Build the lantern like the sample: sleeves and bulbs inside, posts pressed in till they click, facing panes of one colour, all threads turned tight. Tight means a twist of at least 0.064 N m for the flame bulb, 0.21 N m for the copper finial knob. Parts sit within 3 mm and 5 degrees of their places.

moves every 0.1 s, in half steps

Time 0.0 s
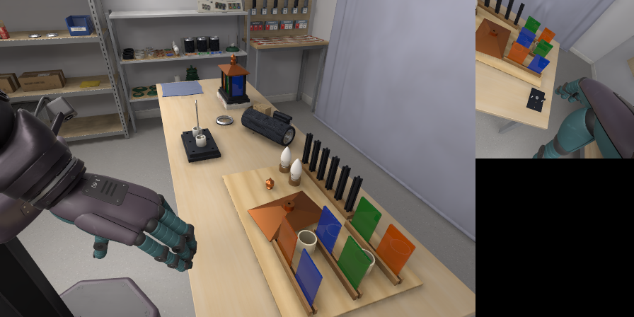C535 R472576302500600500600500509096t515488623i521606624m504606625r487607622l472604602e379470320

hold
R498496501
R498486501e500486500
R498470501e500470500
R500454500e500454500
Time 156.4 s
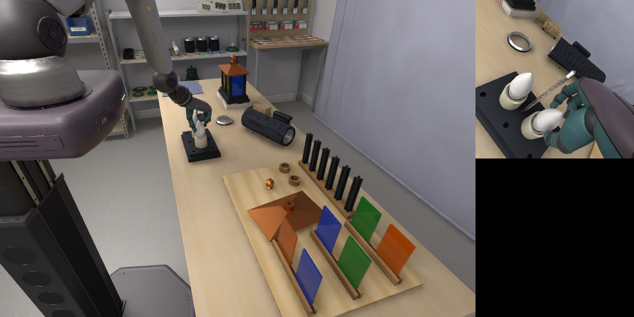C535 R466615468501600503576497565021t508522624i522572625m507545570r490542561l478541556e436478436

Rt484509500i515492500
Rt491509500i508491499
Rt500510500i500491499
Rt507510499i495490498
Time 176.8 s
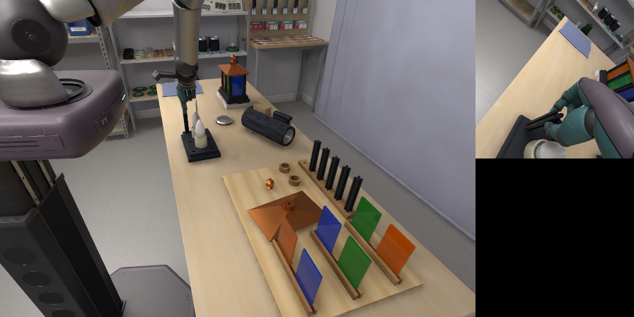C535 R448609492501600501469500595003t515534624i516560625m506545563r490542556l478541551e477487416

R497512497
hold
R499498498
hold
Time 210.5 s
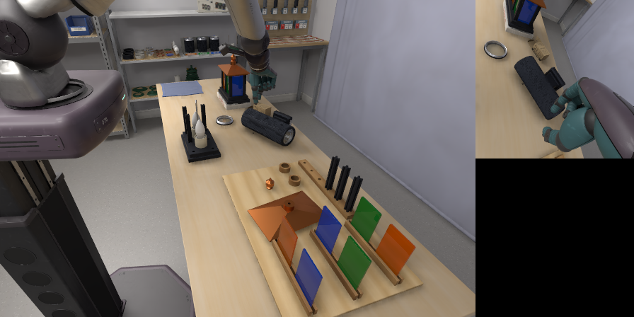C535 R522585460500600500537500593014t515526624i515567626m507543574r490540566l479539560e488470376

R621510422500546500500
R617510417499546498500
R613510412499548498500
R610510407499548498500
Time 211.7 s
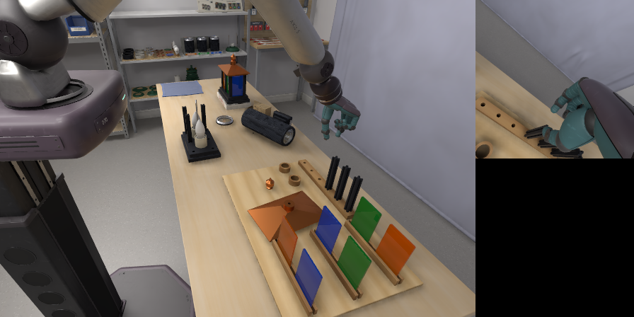C535 R573594412500600500593500537014t515526624i515567626m507543574r490540566l479539560e493477375

R520566459499514498500
R508548480
R502526493
R499510496500502500500
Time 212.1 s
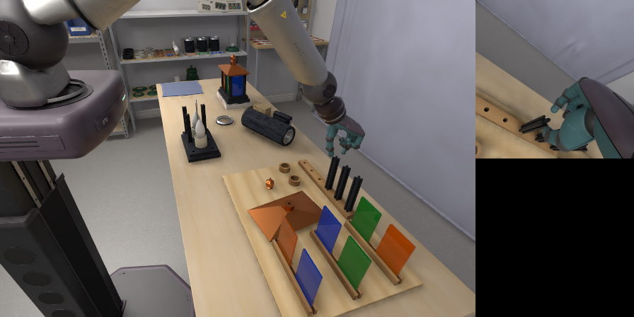C535 R576603407500600500595500531014t515526624i515567626m507543574r490540566l479539560e496484376

hold
hold
hold
R497516499
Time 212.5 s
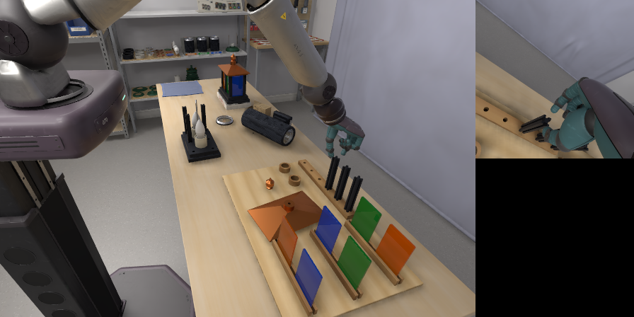C535 R576604407500600500595500531014t515526624i515567626m507543574r490540566l479539560e496484377

R496534501
R496546501502498499500
R496542501
R497528499
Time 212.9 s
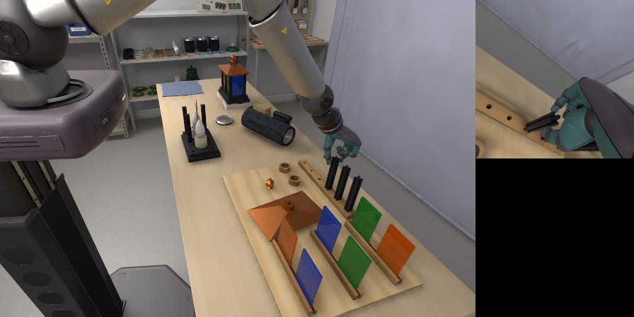C535 R576611407500600500595500531014t515526624i515567626m507543574r490540566l479539560e498489377

hold
hold
Rt500504500i500494500
hold
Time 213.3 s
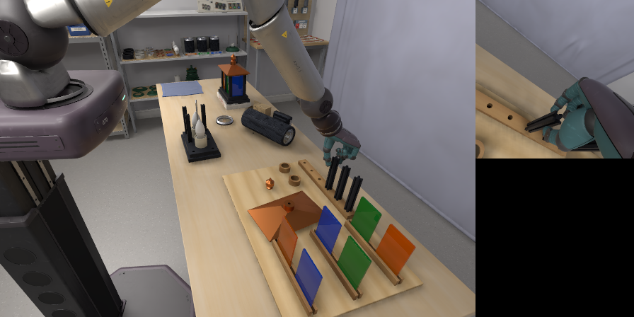C535 R576612407500600500595500531011t515528624i515564626m507543574r490540566l479539560e498491377

Rt500504500i500494499
Rt500504500i501494500
Ri501495500
Rt500504500i500497500
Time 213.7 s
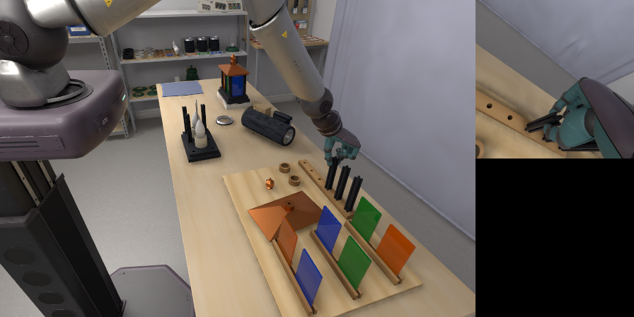C535 R576612407500600500595500531005t515531624i516559626m507543574r490540566l479539560e498491377

Rt500503499i500496498l500500499
Rt501507498i501492497m500500497r500500497l501500498
Rt501508498l501500497
Rt501509498i501492498m500500497r500500497
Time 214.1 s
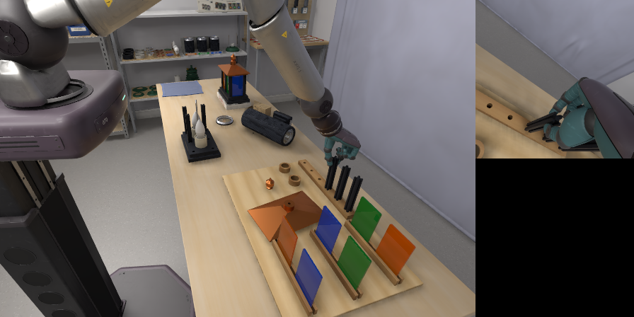C535 R576612407500600500595500531004t515532624i516558625m507543572r490540563l479539557e498491377

Rm500500497r500500497l501500497
Rm500500497r500500497
Rm500500497r500500497l501501498
Rm500500497r500500497l500500498
hold
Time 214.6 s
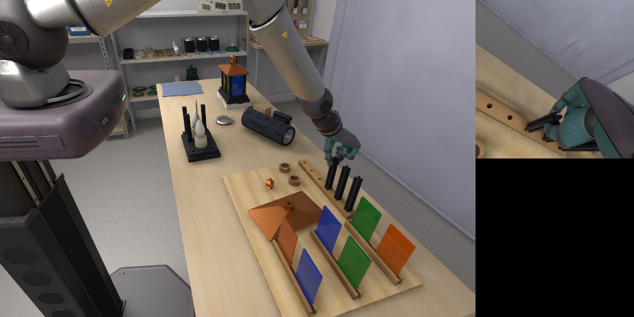C535 R576612407500600500595500531004t515532624i516558626m507544567r490540559l479539554e498491377

R497488499m500500497r500501497l500500498
R497468499
R494438506500496500500m500500497l500501499
R486408520500492500500
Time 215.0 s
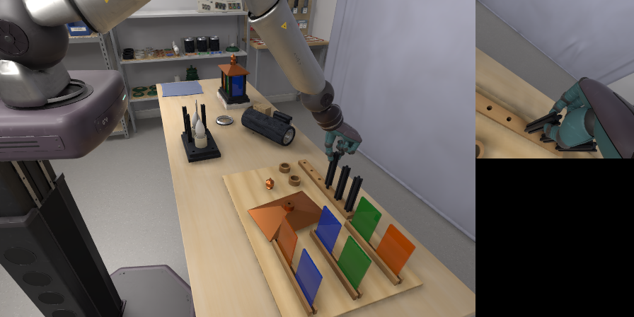C535 R575608407500600500595500532004t515532624i516558626m507544565r491541557l479540552e497487377

R471400544500482500500m500501498r499501499l500501499
R453410573500470500500
R436430596499460503500
R425444607499454503500r500502499l500501499
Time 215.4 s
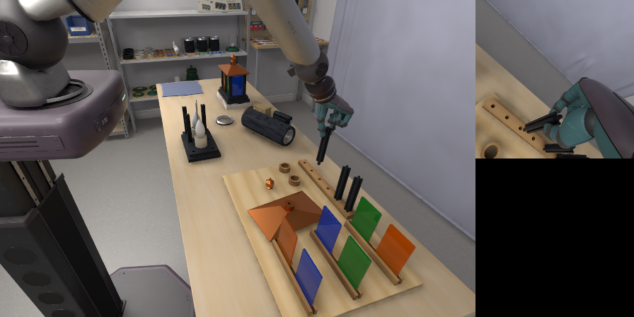C535 R567592420500600500588500548004t515532624i516558626m507545563r490542556l478541551e492476375

R417452607501450502500
R411456605500450500500
R408456600500450500500
R403456597500450500500
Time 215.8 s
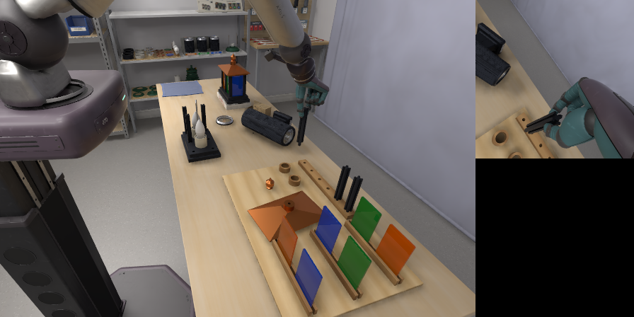C535 R553585438500600499570501571004t515532624i516558626m507545563r490543555l478542550e490471373

R397456593501450502500
R393458588501452502500
R388458581501452502500
R385458578503452501500
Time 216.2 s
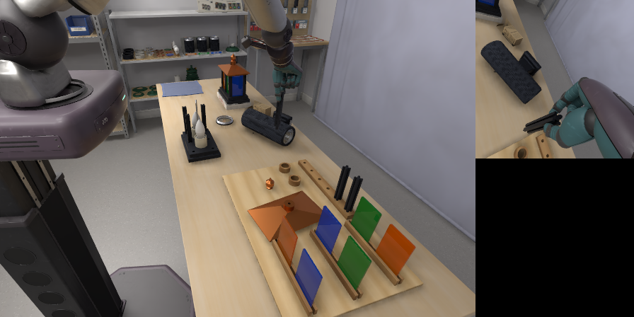C535 R535578453500600499547501588004t515532624i516558626m507545563r490543555l478542550e488468372

R381458573501452502500
R380458569501454502500
R376458564500454500500
R375458560500454500500
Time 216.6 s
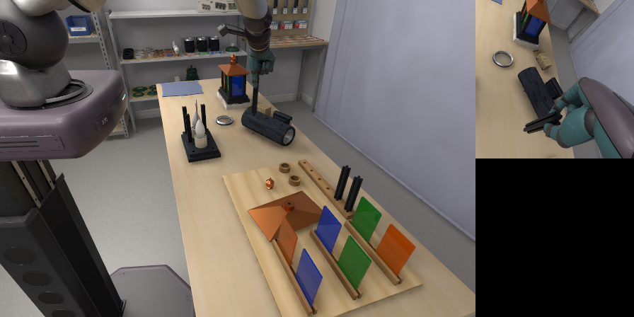C535 R515571465500600499522501598004t515532624i516558626m507545563r490543555l478542550e486466372

R373458555500454500500
R370460552501456502500
R368460546501456502500e496498512
R366460542501456502500e494498515
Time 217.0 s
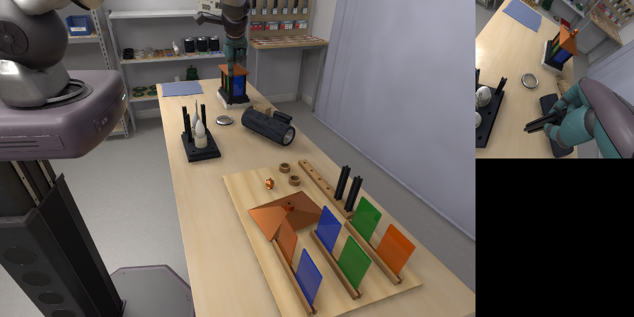C535 R493564474500600499495501600004t515532624i516558626m507545563r490543555l478542550e484464374

R369476537500458500500e498502524
R376502532500462500500
R398546525500470500500
R435590514
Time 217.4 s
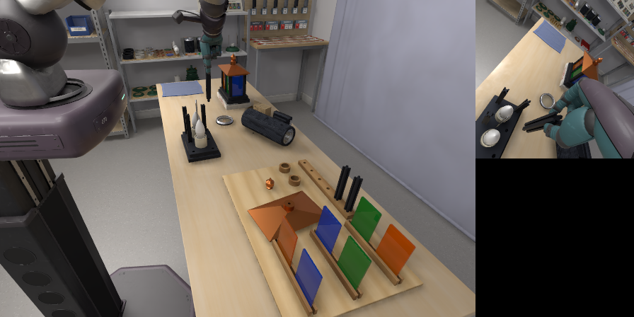C535 R474566480501600499475502597004t515532624i516558626m507545563r490543555l478542550e484465379

R468622505501492502500
R489638499
R497638497
R497634497
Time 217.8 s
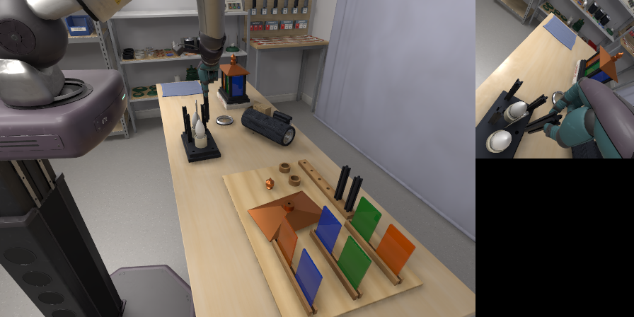C535 R472589481499600498473501596004t515532624i516558626m507545563r490543555l478542550e489477388

R497614497
R499586496
R499554496
R499526496
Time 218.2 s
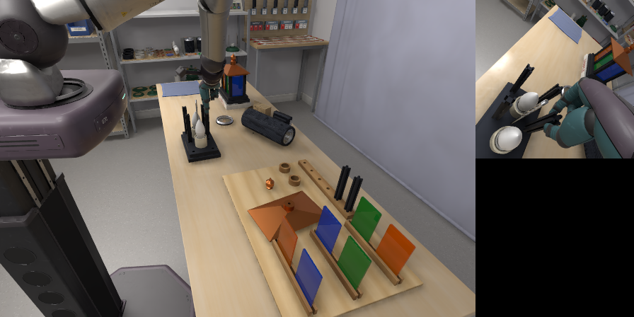C535 R472604480499600499473501596004t515532624i516558626m507545563r490543555l478542550e492488394

hold
R497500499
hold
hold
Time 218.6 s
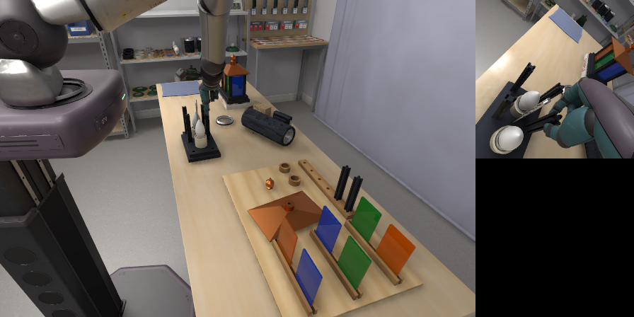C535 R471605481500600499473501596004t515532624i516558626m507545563r490543555l478542550e492489394

R499500498501498497500
R499504498505496496500
R499508498507494495500
R497510499
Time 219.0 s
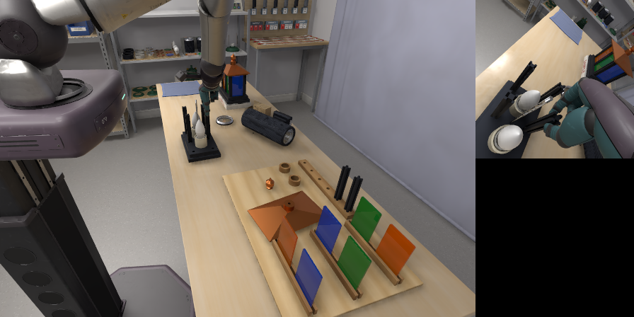C535 R472606481502600501471499596004t515532624i516558626m507545563r490543555l478542550e492490394

R497512499
R499512498
R499512496
R499512496
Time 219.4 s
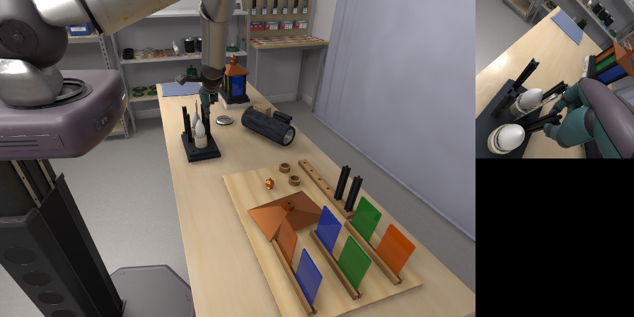C535 R472608481502600502470499595004t515532624i516558626m507545563r490543555l478542550e493492394

R499512498
R497514499
hold
R499498498
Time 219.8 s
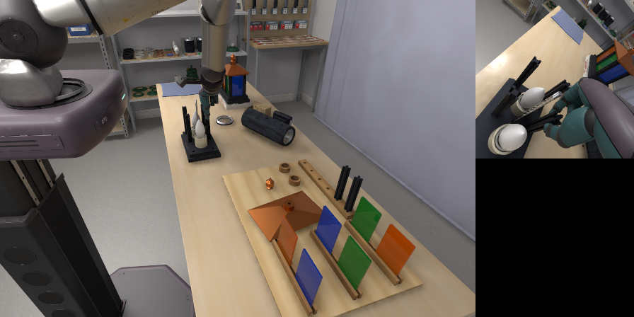C535 R472609481502600502470499595004t515532624i516558626m507545563r490543555l478542550e493494395

hold
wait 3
R497498497
Rt501507498
Rt501503499i501497499
